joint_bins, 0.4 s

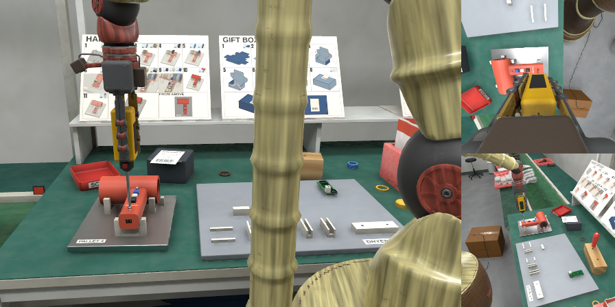R joints -54 18 22 83 0 57 134, 390 504 218, 0 0 -100, -99 -17 0, 41. Torso joints 316. Base. Camera -377 196 475, 94 11 -32, 12 -99 1

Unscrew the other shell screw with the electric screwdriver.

134 121 122 127 128 141 122 61 128 128 128 128
